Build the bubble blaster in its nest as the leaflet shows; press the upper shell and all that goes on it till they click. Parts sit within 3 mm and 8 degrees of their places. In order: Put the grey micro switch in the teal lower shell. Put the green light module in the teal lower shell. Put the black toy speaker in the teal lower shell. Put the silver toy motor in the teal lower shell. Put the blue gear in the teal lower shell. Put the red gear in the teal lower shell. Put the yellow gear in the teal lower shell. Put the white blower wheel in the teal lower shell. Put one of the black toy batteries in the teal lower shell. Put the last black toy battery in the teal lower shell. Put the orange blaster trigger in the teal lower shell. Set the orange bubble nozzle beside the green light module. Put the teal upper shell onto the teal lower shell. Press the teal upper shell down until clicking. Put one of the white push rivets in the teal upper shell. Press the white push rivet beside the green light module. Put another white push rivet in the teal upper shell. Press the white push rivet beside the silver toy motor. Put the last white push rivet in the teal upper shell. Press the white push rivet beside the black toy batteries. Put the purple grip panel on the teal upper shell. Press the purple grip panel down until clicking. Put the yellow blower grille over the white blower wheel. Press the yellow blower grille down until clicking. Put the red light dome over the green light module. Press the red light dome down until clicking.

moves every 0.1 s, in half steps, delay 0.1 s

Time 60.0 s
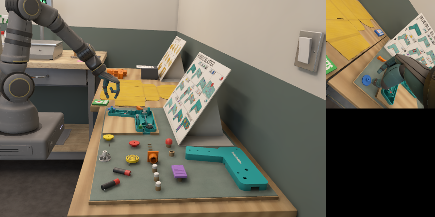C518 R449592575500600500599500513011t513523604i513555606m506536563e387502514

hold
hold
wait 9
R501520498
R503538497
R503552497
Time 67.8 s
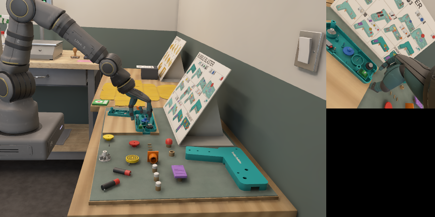C518 R486591505500600500599500513028t513511605i513567606m506536562e394503500

R485502368
R491516405
R495520446
hold
hold
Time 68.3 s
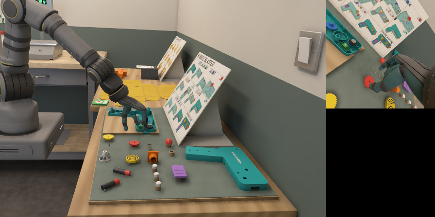C518 R483592481500600500599500513029t513511605i513568606m506537562e394503493

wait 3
R500500500
hold
hold
R500518500
R500538502e512510474
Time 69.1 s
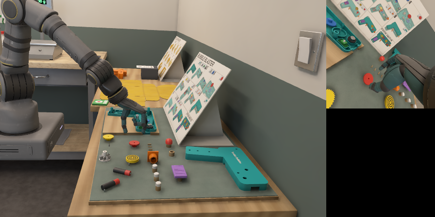C518 R483592480500600500599500513029t513511605i513568606m506537562e394504492

R500552502e518512465
R500552502
R500542500
R500530500t500504500i500497500
R502518500t500506500i500495500
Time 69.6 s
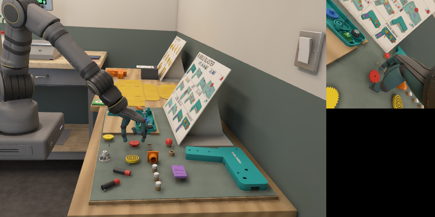C518 R483601480500600500599500513028t513511605i513567606m506537562e397505487

R502510500t500506500i500495500
Rt500505500i500494500
Rt500505500i500494500
Rt500504500i500494500
Rt500505500i500494500
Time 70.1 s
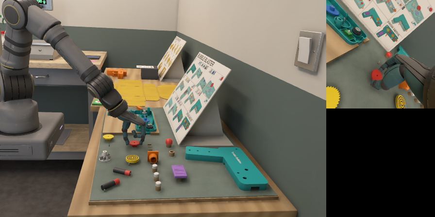C518 R483603480500600500599500513017t513519605i513560606m506537562e398506485

Rt500503499i500495499
Rt500507498i501492498m500500498
Rt501511497i502488496m500500497
Ri502490497
R500498500t501513497i502489497m500500497
R500480500i501489497
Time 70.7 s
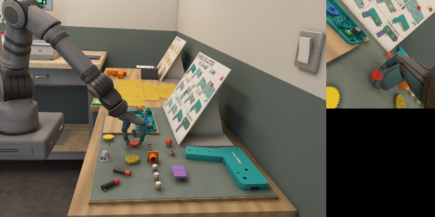C518 R483603480500600500599500513015t513519604i513557605m506537559e398506485

R500460502m500500497
R501438506500498500500
R502428518500494500500
R505436552500486500500t501512498m500500498
R508452587500478502500
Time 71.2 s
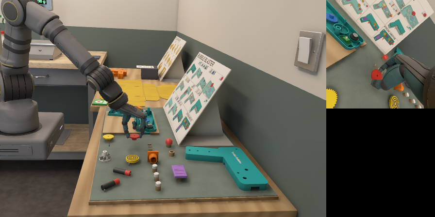C518 R483595481500600500599500514015t513520604i513557605m506537556e395504490

R512474619500470502500
R513490639500464502500m500501498
R515502649500460500500
R515508655500458500500
R515510655502458500500
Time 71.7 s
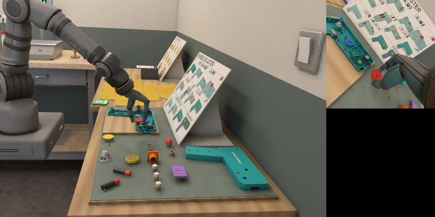C518 R485590502499600500595501532016t513519605i513557605m506538553e394503496

R515508655502460500500
R514508653502460500500
R514510645500462500500
R511520617500470500500
R506530581500478500500
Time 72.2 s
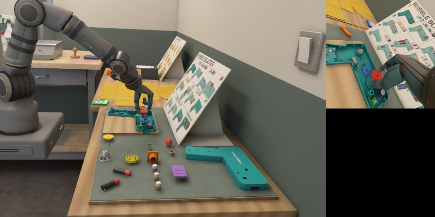C518 R488592531500600500583501556016t513519605i513557605m506538553e402505497

R503528545
hold
hold
hold
R500500500502500500500
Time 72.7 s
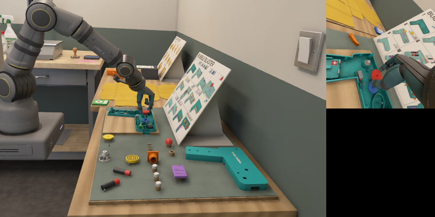C518 R488596542500600499577501564016t513519605i513557605m506538553e408508498

hold
hold
hold
hold
R501502498
hold
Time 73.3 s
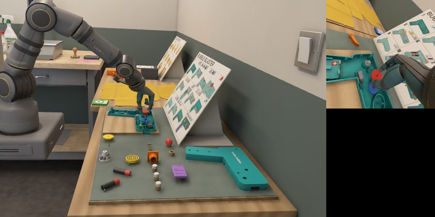C518 R488596542500600500577500564016t513519605i513557605m506538553e408508498

R501506498
R501506498
R500506498
hold
hold
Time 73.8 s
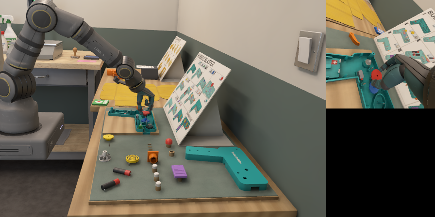C518 R488597542500600500577500564016t513519605i513557605m506538553e409508498

hold
hold
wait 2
R502506500
R502514500
R502520500
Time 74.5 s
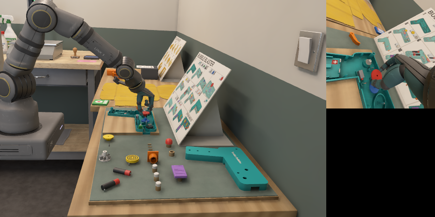C518 R488597542500600500577500564016t513520605i513557605m506538553e409508497

R500522498t500509498i501492498
R500516498t500503500i500497500
R500510498t500499500i500501500
Rt500499500i500501500
R500502498t500498500i500501500
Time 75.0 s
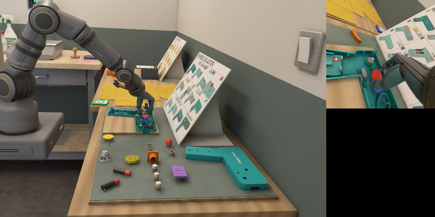C518 R488601541500600500577500564018t513518605i512559605m506538553e411509497

Rt500498500i500502500
R500496498t500495500i500505500m500500501
R496472493t500497500m500499505
R489446482500498500500t500499500i500501500m500500505
R469442444500494500500t500496500i501505500m500500505
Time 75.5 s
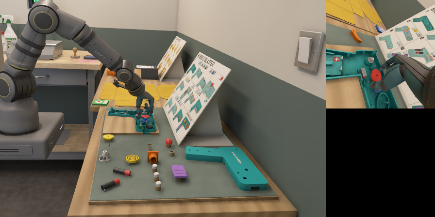C518 R488599541500600500577500564024t513514605i512564605m506537556e410509497

R447452406500488500500t500495500m499500505
R430470371500484500500
R420480355500480500500
R417486350500480500500m500500501
R414488348500480502500
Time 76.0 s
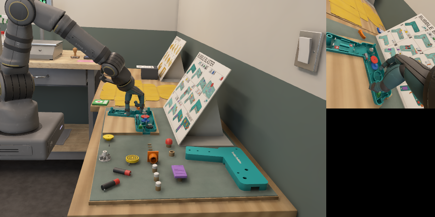C518 R478591521500600500572500570030t513510605i513568605m505537562e396504494

R415490350500480502500
R418492356500480502500
R433504381500484500500
R451516413500488500500
R471520450
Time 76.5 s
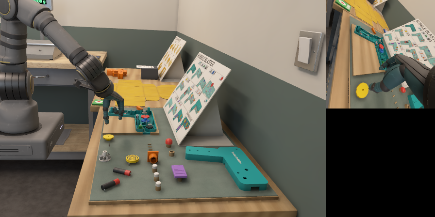C518 R463590495500600500563500578031t513510605i513568605m505537562e388501497

hold
hold
R499502496
hold
hold
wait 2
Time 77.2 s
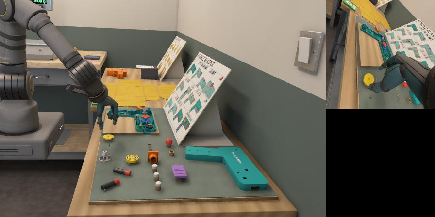C518 R460592490500600500561500579031t513510605i513568605m505537562e388502494

hold
R502520500
R502538500
R500552500
R500552500
R500542500
R500530500t500503500i500497500
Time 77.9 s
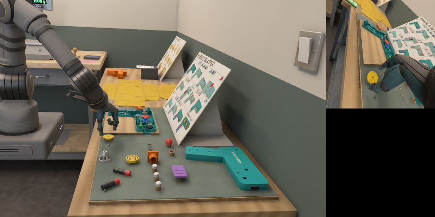C518 R460599490500600500561500579031t513510605i513568605m505537562e389503489

R500518500t500505500i500495500
R502510500
R502506500t500505500i500495500
Rt500504500i500495500
Rt500505500i500495500
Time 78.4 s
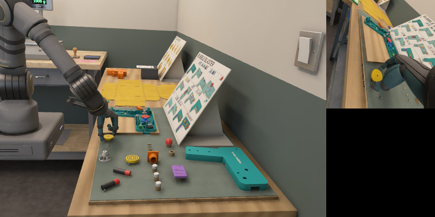C518 R460603490500600500561500579023t513514605i513563605m505537562e391504485

Rt500505500i500495500
Rt500501500i500499500
Rt500505499i500495499
Rt501509498i501491498m500500498
Rt501512497i501488497m500500497
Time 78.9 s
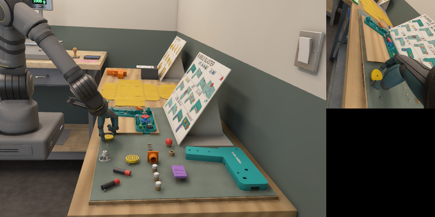C518 R460603490500600500561500579018t513517605i513560606m505537562e391505485

Ri501489497
Rt500512497i501488497m500500497
hold
R500500502m500500497
hold
hold
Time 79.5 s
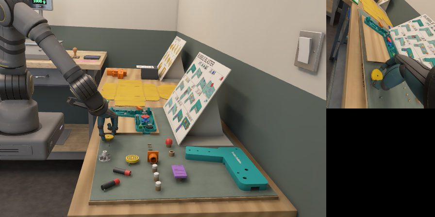C518 R460603490500600500561500579017t513519604i513559605m505537557e391505485

Rm500500498
hold
hold
R502480500m500501498
R502458501
R506436509500502500500
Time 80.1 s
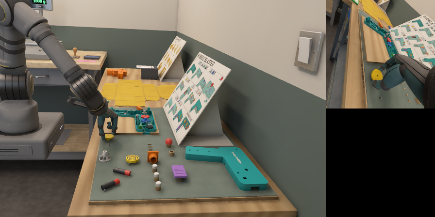C518 R460602490500600500561500579017t513519604i513559605m505538553e391504485

R513428526500504500500
R529440557500510500500
R543460590500516502500
R557480618500520502500
R564492630500522500500
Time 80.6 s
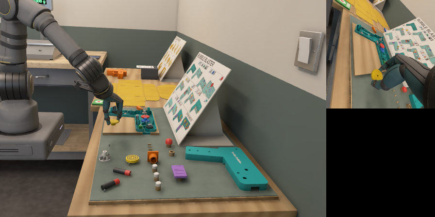C518 R464591499500600500565501576017t513519604i513559605m505538553e388501497

R566498638502524500500
R566500640501524498500
R569500641501524498500
R569500641501524498500
R568500639501524498500
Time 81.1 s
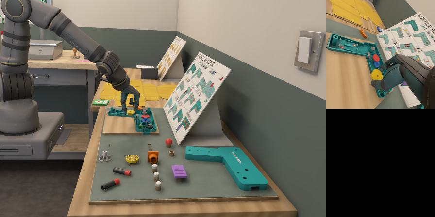C518 R476591525499600499576501565017t513519604i513559605m505538553e392502497

R565502634501524498500
R552514607501518498500
R538526575500514498500
R520526540
hold
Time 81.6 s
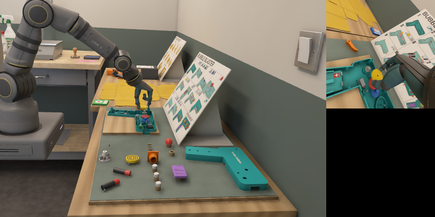C518 R487593546499600500584501555017t513519604i513559605m505538553e404506501

hold
hold
R502500500
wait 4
R501502498
R501504498
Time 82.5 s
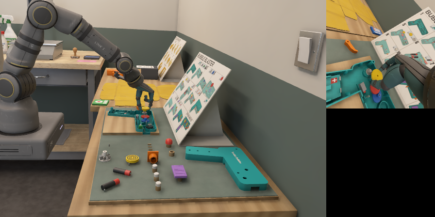C518 R487594548500600500584500554017t513519604i513559605m505538553e406507503

R501506498
R501508498
hold
hold
hold
